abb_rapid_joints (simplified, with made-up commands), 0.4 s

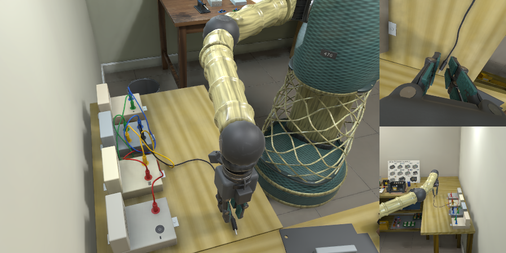R joints 94 8 86 50 96 91 166, 973 27 57, 0 0 -100, -82 57 0, 22. Torso joints 495. Base. Camera 1343 180 688, -59 -44 -68, -60 80 0
MoveAbsJ [94.5,8.4,86.1,49.8,95.6,90.5,166.2], v10, fine, tool0;
g_MoveTo 21.9;
Set_torso [495.3];
Set_base [0.0,0.0,0.0];

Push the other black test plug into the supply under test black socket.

MoveAbsJ [92.8,8.9,85.3,51.4,95.0,88.4,169.3], v100, fine, tool0;
g_MoveTo 21.8;
